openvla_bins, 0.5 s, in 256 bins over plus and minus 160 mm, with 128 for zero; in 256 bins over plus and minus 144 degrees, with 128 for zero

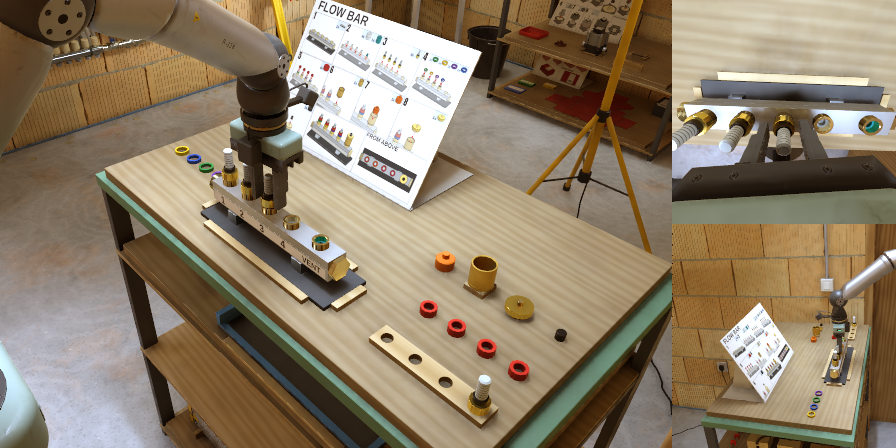R -107 -46 978, -2 80 59, 77 39 -51, 38. Base. Camera 668, 2 -80 -59

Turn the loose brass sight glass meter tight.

128 129 129 128 128 128 89 128 128 128
